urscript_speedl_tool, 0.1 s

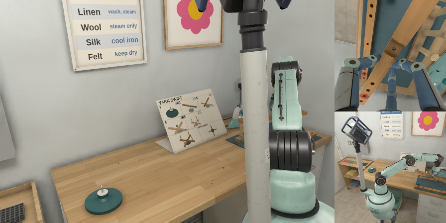R 591 454 1253, -6 100 -6, -31 4 95, 19, tips 0 -30 146, 5 9 142, -6 9 141. Base. Camera 618, -1 31 95, 100 4 0

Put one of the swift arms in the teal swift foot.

speedl(in_tool([0.000, 0.000, 0.000, 0.00, 0.00, 0.00]), a=5)
rq_move(249)
set_thumb([0.000, 0.000, 0.000])
set_index([0.000, 0.000, 0.000])
set_middle([0.000, 0.000, 0.000])
set_base([0.095, 0.086, -0.15])
